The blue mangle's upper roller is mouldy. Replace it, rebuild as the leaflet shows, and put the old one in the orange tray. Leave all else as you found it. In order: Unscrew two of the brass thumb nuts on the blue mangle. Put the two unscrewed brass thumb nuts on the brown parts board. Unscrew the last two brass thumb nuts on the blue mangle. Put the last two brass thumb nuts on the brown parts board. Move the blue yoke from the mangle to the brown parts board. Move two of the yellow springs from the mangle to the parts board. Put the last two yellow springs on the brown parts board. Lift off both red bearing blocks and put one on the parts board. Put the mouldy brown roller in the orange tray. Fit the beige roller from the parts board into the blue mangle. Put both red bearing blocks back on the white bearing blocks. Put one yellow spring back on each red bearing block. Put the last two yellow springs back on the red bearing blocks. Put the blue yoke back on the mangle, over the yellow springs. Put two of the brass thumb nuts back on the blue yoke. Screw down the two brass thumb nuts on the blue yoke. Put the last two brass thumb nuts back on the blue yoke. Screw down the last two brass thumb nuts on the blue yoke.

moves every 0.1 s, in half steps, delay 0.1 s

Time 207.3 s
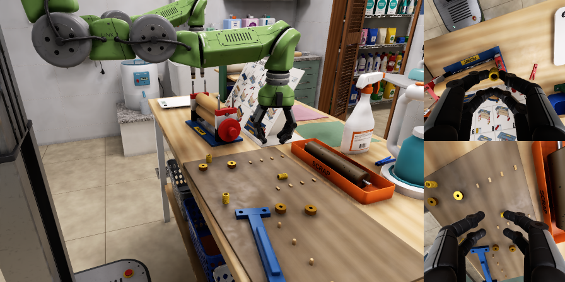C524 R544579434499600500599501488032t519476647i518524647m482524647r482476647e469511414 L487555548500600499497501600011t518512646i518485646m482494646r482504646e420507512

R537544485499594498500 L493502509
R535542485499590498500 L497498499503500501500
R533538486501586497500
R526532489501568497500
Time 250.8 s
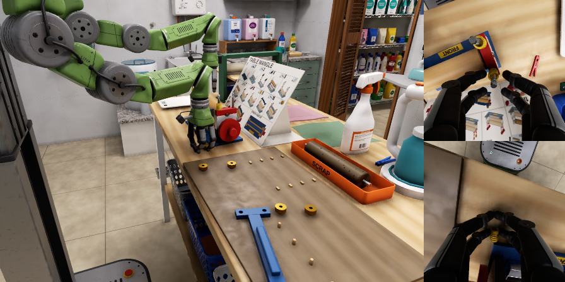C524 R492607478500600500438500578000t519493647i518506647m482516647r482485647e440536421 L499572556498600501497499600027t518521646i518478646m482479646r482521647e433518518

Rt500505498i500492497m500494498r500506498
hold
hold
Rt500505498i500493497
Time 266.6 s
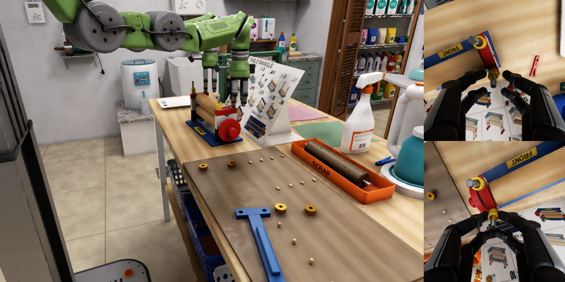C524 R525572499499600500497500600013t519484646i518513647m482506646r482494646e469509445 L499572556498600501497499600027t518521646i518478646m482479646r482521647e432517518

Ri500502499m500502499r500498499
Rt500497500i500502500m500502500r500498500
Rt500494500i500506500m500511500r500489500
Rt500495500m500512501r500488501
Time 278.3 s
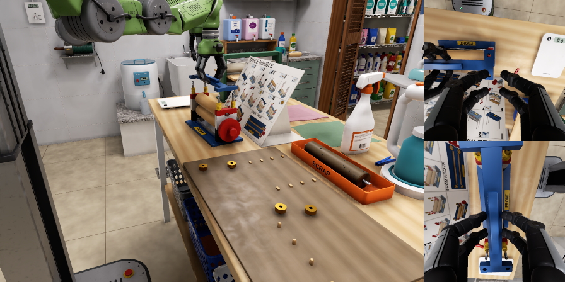C524 R501557524500600500409500459022t519481646i518519646m482519646r482481646e459500459 L489541558501600500459500591019t518518646i518482647m482482647r482518647e426501518

hold
hold
hold
hold
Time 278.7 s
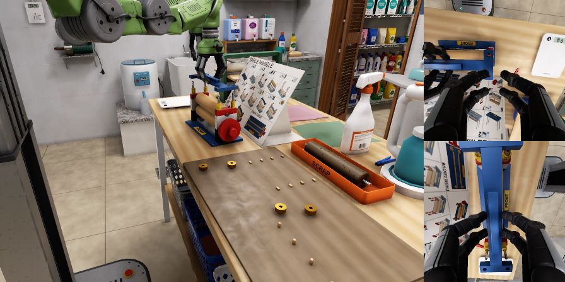C524 R501556524500600500409500459022t519481646i518519646m482519646r482481646e459500459 L489541558501600500459500591019t518518646i518482647m482482647r482518647e426501518

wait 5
R499498496
R497504497
R497506497501500502500
R497508497e505510502
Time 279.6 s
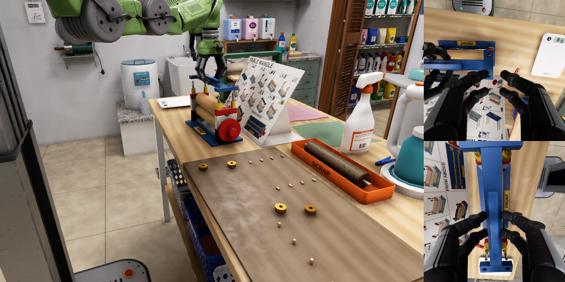C524 R501557524500600500409500459022t519481646i518519646m482519646r482481646e459500459 L489541558501600500459500591019t518518646i518482647m482482647r482518647e426501518

R497506497
R497508497
R499504498
R499508496
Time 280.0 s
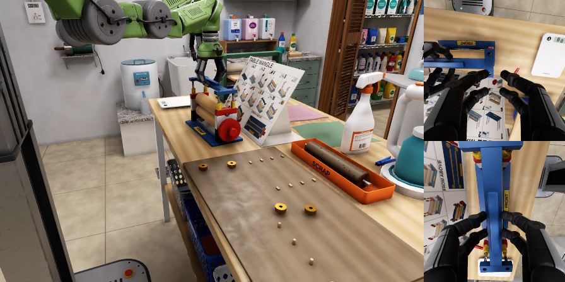C524 R501560524499600500409500459022t519481646i518519646m482519646r482481646e459502459 L489541558501600500459500591019t518518646i518482647m482482647r482518647e426501518

R497510497
R497510497
hold
hold
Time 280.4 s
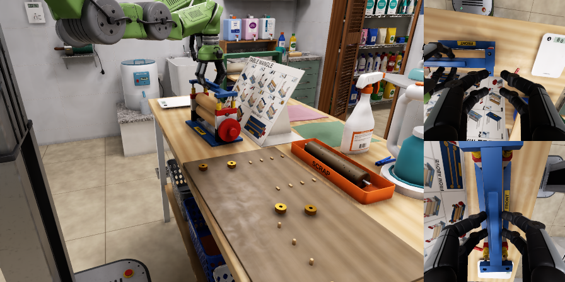C524 R501562524499600500409500459021t519481646i518519646m482519646r482481646e459503459 L489541558501600500459500591019t518518646i518482647m482482647r482518647e426501518

hold
R497504497
R497514497
R497518497
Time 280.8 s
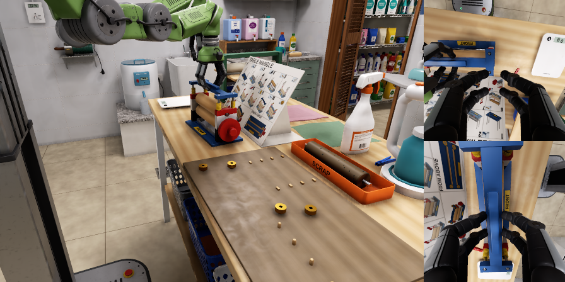C524 R501564524499600500409500459021t519481646i518519646m482519646r482481646e459504459 L489541558501600500459500591019t518518646i518482647m482482647r482518647e426501518

R497518497t500519492i500469484m500468484r500531485
hold
R499520498t500515494i500476489m500475489r500524489
Rt500505498i500492497m500491497r500509497
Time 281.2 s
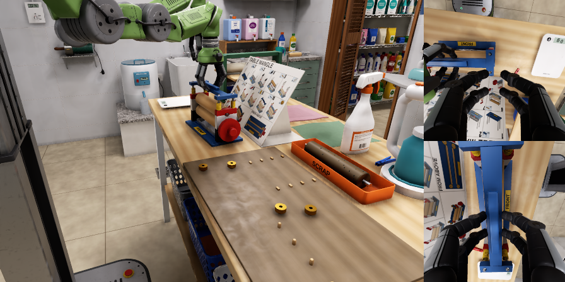C524 R501564524500600501409501459021t519481645i518519646m482519646r482481646e459504459 L489540557501600500459500591019t518518646i518482647m482482647r482518647e426501518

Rt500499500i500500501m500500501r500499500
Rt500498500i500501500m500501500
Rt500498500i500501500m500501500r500498500
Rt500498500i500501499m500501499r500498500
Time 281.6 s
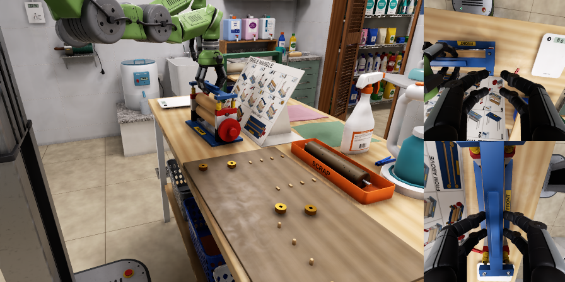C524 R501567525499600500409500459026t519479645i518521646m482522647r482480646e459505459 L489541558501600500459500591019t518518646i518482647m482482647r482518647e427501519

Rt500497500i500503500m500503500r500496500
Rt500498500i500503500m500503500
R495498493i500503500m500504500r500496500
Rt500498500r500497500
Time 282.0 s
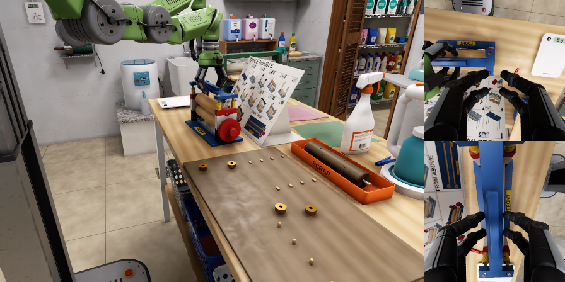C524 R501567524500600500409500459031t519477646i518524646m482524646r482477646e459505459 L489540558501600500459500591019t518518646i518482647m482482647r482518647e426501518

R499498498t500498501i500502500
R499488498t500498501i500501501
R499476496
R498468494
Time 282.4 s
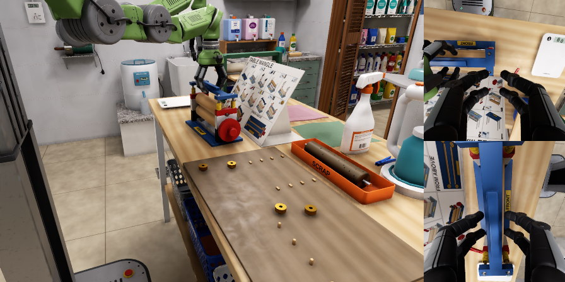C524 R501565525499600500409500459035t519474646i518526646m482526646r482474646e459505459 L490541558501600500459500591019t518518646i518482647m482482647r482518647e426501518

R497464492t500499500 L497498492
R503458480500506500500 L501500478
R509456461500514500500t500503500i500497500m500498500r500502500 L506504462e501500485
R518470430500522500500t500505500i500495500m500496500r500504500 L512510443e500502477
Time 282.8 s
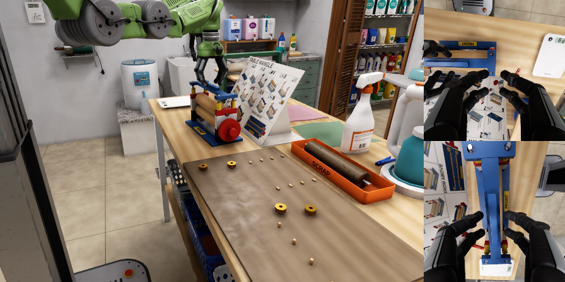C524 R501557522500600501407500462036t519474646i518526647m482526646r482474646e459502458 L490541555501600500459500591019t518518646i518482647m482482647r482518647e426501518

R526486406501530502500i500495500 L515512429e501510472
R530496392499536503500t500505500i500495500m500496500r500504500 L516514418500502500500e504518469
R532496391498536501500t500504500i500496500m500496500r500504500 L518512417
R530500392498536501500m500496500r500504500 L516514418
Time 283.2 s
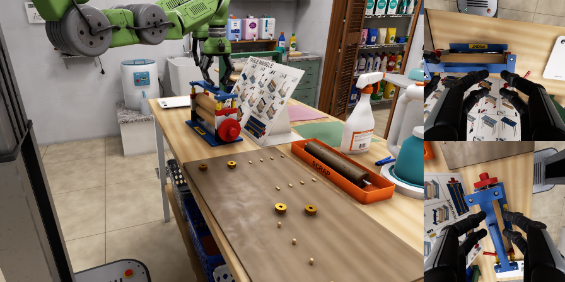C524 R507554503500600502401500484025t519480646i518520647m482522646r482478646e458505445 L494544540500600500460500592019t518518646i518482647m482482647r482518647e425503511

R530502394498536501500i500496499m500498500r500502500 L516516420
R529510396496536501500t500509497i500486495m500488496r500512496 L516516420498502501500
R530520398498536501500t500501500i500497499m500499500r500501500 L516516418
R528530399498536501500t500508497i500490496m500489496r500511496 L516514420500502500500
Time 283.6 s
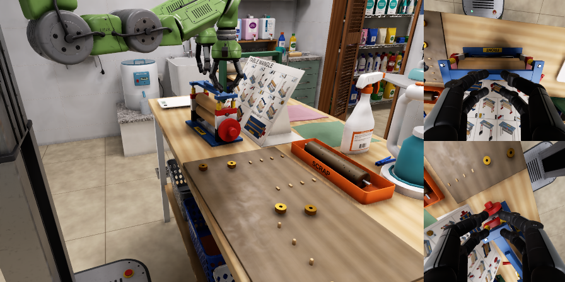C524 R514555481500600501401500511010t519486645i518512645m482515645r482485645e457508432 L498548523500600500461500592019t518518646i518482647m482482647r482518647e426507505

R529538401498534501500t500495501i500507502m500504502r500496502e497528456 L516516420
R529540401498534501500t500496501r500496502e498532458 L518514417e510510486
R527540402498534501500i500508503e501516478 L516514418498502501500e513508472
R526536404498534501500e502500480 L516512420e515510471
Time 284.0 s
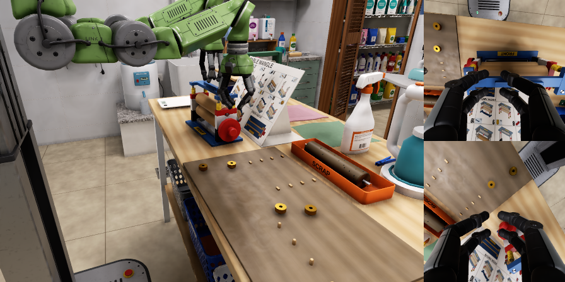C524 R521563459499600501407499536016t519483646i518515645m482516646r482484646e455514422 L502551506500600500461500592019t518518646i518482647m482482647r482518647e428510498

R526538404499532498500e502496480 L516516420e515512471
R526540404499532498500 L514518421499502498500
R525540402499534498500 L515518423
R526538404499534498500 L514526425
